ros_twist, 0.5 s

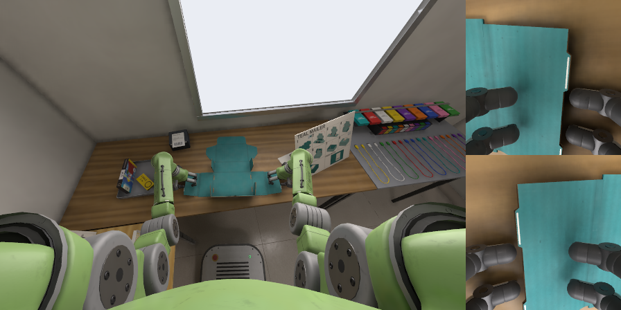R 489 -259 7, 0 26 -97, -1 97 26, 41, tips 18 -29 131, 18 28 130, -18 28 131, -18 -29 131. L 488 240 7, 0 -26 -97, 0 97 -26, 41, tips 18 28 131, 18 -29 130, -18 -29 131, -18 29 131. Base. Camera 106 -2 835, 57 -1 -82, -2 -100 0

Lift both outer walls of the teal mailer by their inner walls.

right_twist: {linear: {x: 0.001, y: 0.055, z: 0.013}, angular: {x: 0.23, y: 0.00, z: 0.00}}
right_gripper: {position: 0.041}
right_thumb: {thumb_x: 0.000, thumb_y: 0.000, thumb_z: 0.000}
right_index: {index_x: 0.000, index_y: 0.000, index_z: 0.000}
right_middle: {middle_x: 0.000, middle_y: 0.000, middle_z: 0.000}
right_ring: {ring_x: 0.000, ring_y: 0.000, ring_z: 0.000}
left_twist: {linear: {x: 0.001, y: -0.056, z: 0.013}, angular: {x: -0.22, y: 0.01, z: 0.00}}
left_gripper: {position: 0.041}
left_thumb: {thumb_x: 0.000, thumb_y: 0.000, thumb_z: 0.000}
left_index: {index_x: 0.000, index_y: 0.000, index_z: 0.000}
left_middle: {middle_x: 0.000, middle_y: 0.000, middle_z: 0.000}
left_ring: {ring_x: 0.000, ring_y: 0.000, ring_z: 0.000}
cmd_vel: {linear: {x: 0.000, y: 0.000}, angular: {z: 0.000}}
